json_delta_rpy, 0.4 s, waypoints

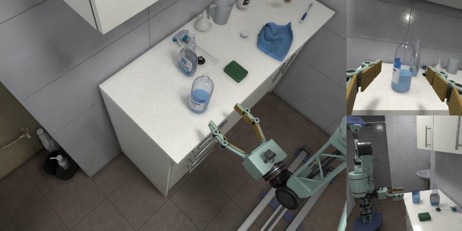R 547 -569 129, 99 -16 0, -16 -99 0, 118. Camera 399 -82 1001, 30 -35 -89, -71 -71 5

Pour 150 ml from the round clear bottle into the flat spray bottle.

{"arm": {"position": {"x": 26.5, "y": -4.5, "z": -1.0}}}
